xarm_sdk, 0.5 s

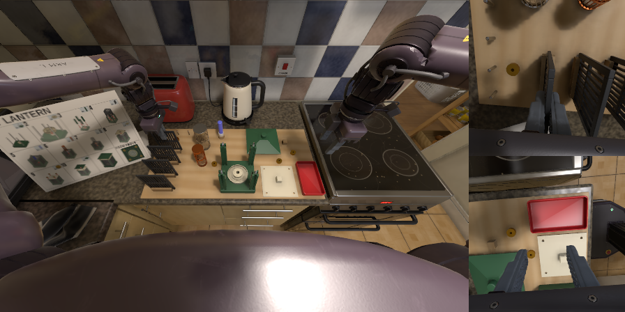R 434 -300 223, -1 0 -100, -100 -1 1, 48. L 544 292 129, 0 0 -100, -100 0 0, 5. Base. Head 0 57. Camera 127 0 628, 54 0 -84, 0 -100 0
right.set_servo_cartesian([433.9, -300.1, 222.9, 179.6, 0.1, -89.7])
right.set_gripper_position(374)
left.set_servo_cartesian([544.3, 291.9, 128.9, 179.9, -0.2, -89.7])
left.set_gripper_position(38)
base.move(0.0, 0.0, 0.0)
head.move(0.1, 57.2)

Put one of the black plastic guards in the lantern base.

right.set_servo_cartesian([433.4, -299.9, 223.2, 179.6, 0.2, -89.7])
left.set_servo_cartesian([529.5, 234.5, 216.3, 180.0, -0.2, -89.7])
left.set_gripper_position(3)
base.move(-0.1, 0.0, 0.0)
head.move(0.2, 57.2)
